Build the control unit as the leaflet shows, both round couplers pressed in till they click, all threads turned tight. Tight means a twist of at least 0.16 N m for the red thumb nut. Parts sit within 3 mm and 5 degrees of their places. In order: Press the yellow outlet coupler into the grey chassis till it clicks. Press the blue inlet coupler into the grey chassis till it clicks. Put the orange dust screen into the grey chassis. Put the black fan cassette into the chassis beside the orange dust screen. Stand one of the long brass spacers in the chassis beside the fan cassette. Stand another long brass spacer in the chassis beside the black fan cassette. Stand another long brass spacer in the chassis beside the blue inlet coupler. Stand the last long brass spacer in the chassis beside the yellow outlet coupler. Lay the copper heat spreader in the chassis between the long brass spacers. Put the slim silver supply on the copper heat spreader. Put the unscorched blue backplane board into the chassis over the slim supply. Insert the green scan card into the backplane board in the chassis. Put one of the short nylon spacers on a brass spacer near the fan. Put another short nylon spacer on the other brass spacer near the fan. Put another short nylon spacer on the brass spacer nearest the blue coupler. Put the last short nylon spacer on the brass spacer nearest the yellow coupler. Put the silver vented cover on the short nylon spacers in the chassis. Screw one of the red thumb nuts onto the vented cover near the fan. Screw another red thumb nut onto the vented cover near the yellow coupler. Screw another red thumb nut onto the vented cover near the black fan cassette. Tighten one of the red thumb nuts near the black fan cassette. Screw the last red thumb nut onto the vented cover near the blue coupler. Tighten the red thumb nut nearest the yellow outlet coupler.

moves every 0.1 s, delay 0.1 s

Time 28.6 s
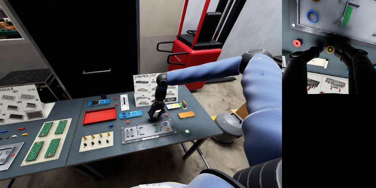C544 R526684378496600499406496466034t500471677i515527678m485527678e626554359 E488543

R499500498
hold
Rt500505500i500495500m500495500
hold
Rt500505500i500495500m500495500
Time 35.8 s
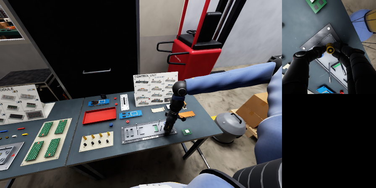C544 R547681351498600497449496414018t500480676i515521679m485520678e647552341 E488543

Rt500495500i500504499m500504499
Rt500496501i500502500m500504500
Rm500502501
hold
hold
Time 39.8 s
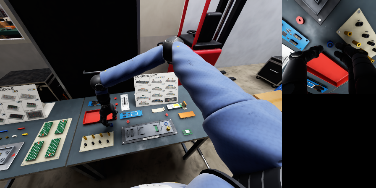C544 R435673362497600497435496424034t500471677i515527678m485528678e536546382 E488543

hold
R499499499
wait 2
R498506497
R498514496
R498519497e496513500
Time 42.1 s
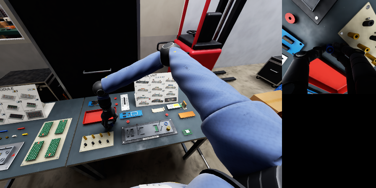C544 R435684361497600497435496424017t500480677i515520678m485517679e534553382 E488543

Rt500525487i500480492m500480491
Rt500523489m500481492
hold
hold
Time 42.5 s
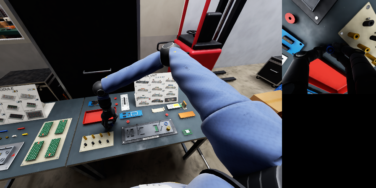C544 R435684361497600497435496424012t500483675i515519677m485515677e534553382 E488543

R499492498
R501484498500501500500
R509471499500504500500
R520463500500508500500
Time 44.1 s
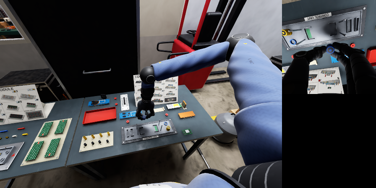C544 R504661361496600501401496512012t500483675i515519677m485515677e605541370 E488543

R560492499499525499500e564500463
R560490500500525500500e562495458
R558497499500524500500e557490457
R553505499500522499500e548495461
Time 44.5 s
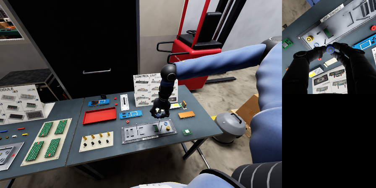C544 R530657361496600503412495547012t500483675i515519677m485515677e632539353 E488543

R540520500499516499500e533509472
R526533500500511499500e520519484
R512536500500505499500
R503531500e504525498
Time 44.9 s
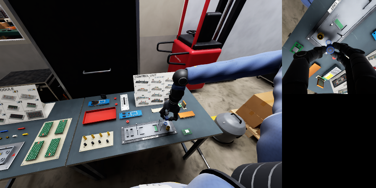C544 R545667361497600503424496565012t500483675i515519677m485515677e645541342 E488543

R499521499e502522499
R499512498e503514498
R499503498e502504499
hold
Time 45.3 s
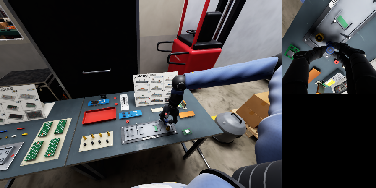C544 R545676361497600502424496565012t500483675i515519677m485515677e645548342 E488543

hold
hold
hold
hold
hold
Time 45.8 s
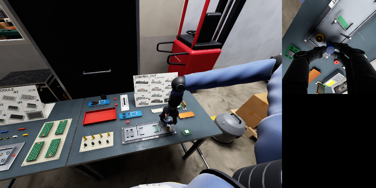C544 R545677361497600503424496565012t500483675i515519677m485515677e645550342 E488543

hold
R499498499
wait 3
R499501500497500500500i500480492m500482493
R500504501495500501500
R500507501496501501500
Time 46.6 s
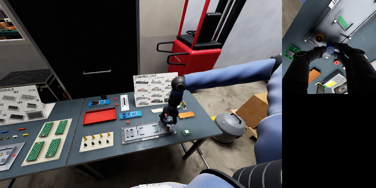C544 R545678361497600500424498565012t500483675i515519677m485515677e645550343 E488543

R500508499498500500500
R499507499
R499506499500500500500
R499505499
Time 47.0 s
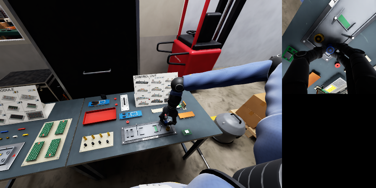C544 R545681361496600497424499565012t500483675i515519677m485515677e645552343 E488543

R499506499
R499508498
R499509498i500482493m500482492
R499510498
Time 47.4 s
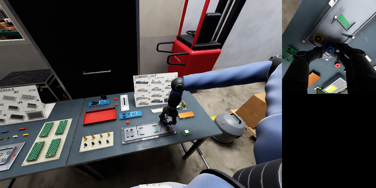C544 R546682362496600497424499565012t500483675i515519676m485515677e645552343 E488543

R499511498
R498510497
R498508496
hold
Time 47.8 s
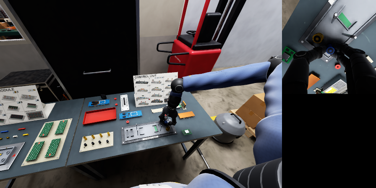C544 R545683362496600497424499565011t500483675i515519676m485514676e645553343 E488543

hold
R499501497
R499498497
R499495497
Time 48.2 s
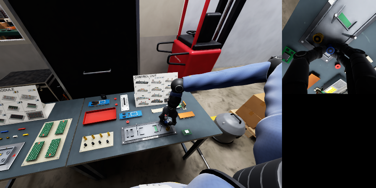C544 R546683362496600498424499565012t500483675i515519676m485514676e645553343 E488543

R499494497
hold
hold
hold
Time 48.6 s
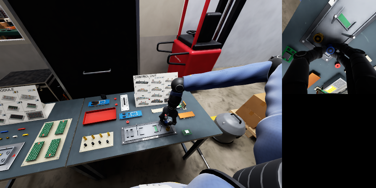C544 R545682361496600497424499565012t500483675i515519677m485515677e645553343 E488543

hold
R499500498
R499501498
R499502497
R499503497
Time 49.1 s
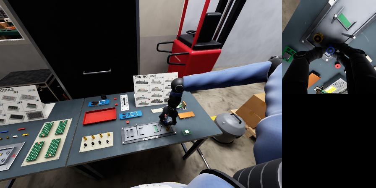C544 R546682362496600497424499565012t500483675i515519677m485515677e645553343 E488543

R499504498
R499504498e498499501
R499505498
R499506498
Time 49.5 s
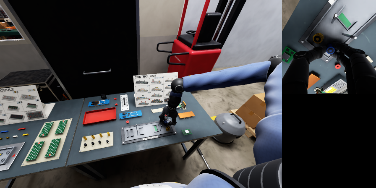C544 R546683362496600498424499565012t500483675i515519677m485514676e645552343 E488543

R499507498
hold
hold
R499504497
R499502497
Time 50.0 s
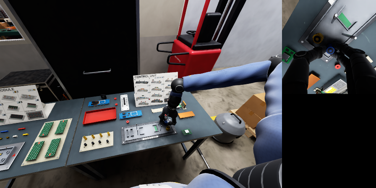C544 R546683362496600498424498565011t500483675i515519676m485514676e645552344 E488543

R499499497
R499497497
R499495497
R499494498
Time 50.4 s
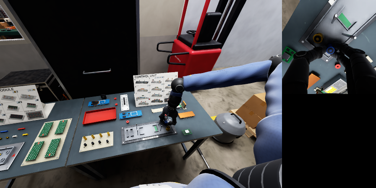C544 R546682362496600497424499565012t500483675i515519677m485515677e645552343 E488543

hold
hold
hold
hold
R499500498
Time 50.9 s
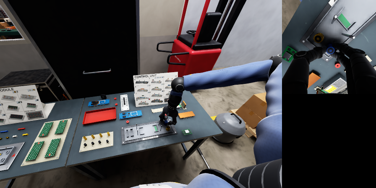C544 R546681362496600497424499565012t500483675i515519677m485515677e645551343 E488543

R499502498
R499503498
R499505498
R499505498
R499504498
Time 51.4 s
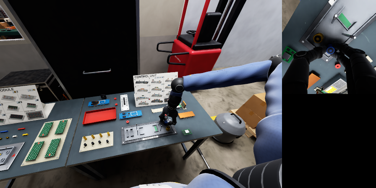C544 R546682362496600497424499565012t500483675i515519677m485515677e645552343 E488543

R499506498
R499507498
R499508498
R499510498
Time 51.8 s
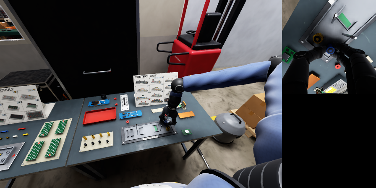C544 R546683362496600498424499565012t500483675i515519677m485514676e645552344 E488543

hold
hold
R499506497
R499503497
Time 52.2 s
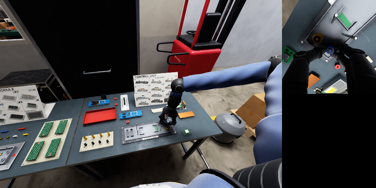C544 R545683363496600498424498565011t500482675i515518676m485514675e645553344 E488543

R499500497
R499497497
R499494497
R499493498
